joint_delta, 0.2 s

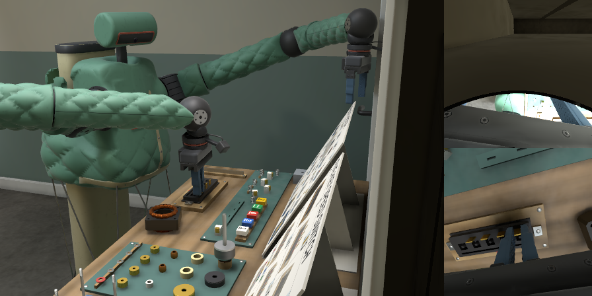R joints 125 64 -122 127 -77 79 -135, 599 -300 39, 0 5 -100, 23 -97 -5, 11. L joints 115 29 -99 78 -70 98 -131, 881 125 246, 0 0 -100, 0 -100 0, 110. Torso joints 486. Camera 1260 -1221 491, -51 81 -29, 85 53 -1

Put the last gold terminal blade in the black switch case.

R500495498503488503509497
